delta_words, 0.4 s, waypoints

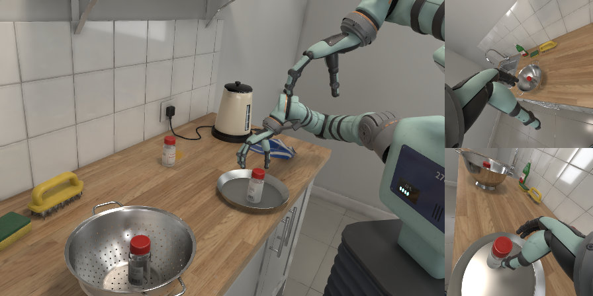R 157 467 924, 7 94 -33, -98 0 -20, 60, tips 13 3 105, 18 75 106, 3 75 106. L 191 155 642, 0 100 0, 97 0 25, 81, tips 13 10 103, 18 -89 104, 3 -89 105. Camera 583, 5 42 91, 99 -13 0

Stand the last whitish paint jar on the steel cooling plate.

R left 62 up 26 away 48 cw 16 open 21t500487498i500514498m500515500 L right 0 tipaway 0
